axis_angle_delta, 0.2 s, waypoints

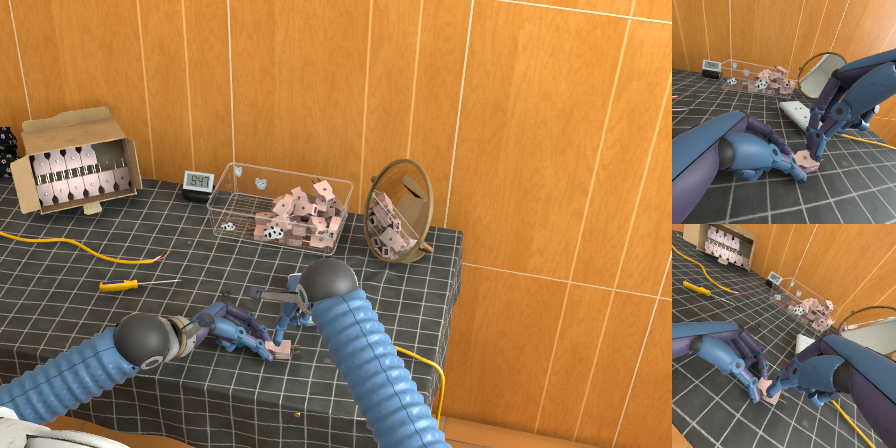R 690 -282 660, -9 30 -95, 98 17 -4, 0, tips 17 36 143, 15 51 143, 7 36 77, -10 35 58. L 691 -254 623, 17 -80 -57, -98 -21 0, 10, tips 16 -23 144, 15 -59 143, 6 -35 73, -9 -34 62. Camera -521 -616 1936, 76 15 -64, 22 -97 3

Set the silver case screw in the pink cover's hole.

right position: 0.0 -0.1 -0.4; rotation: -0.04 -0.79 -0.62 0.8; thumb: -0.1 0.8 -0.1; index: 0.1 -1.0 -0.4; middle: 0.0 0.0 -0.4; ring: 0.0 0.0 0.0
left position: 0.0 0.0 0.0; gripper: 0.0; thumb: -0.1 -0.3 0.0; index: 0.1 0.6 -0.2; middle: 0.1 0.0 -0.1; ring: 0.0 0.0 0.0
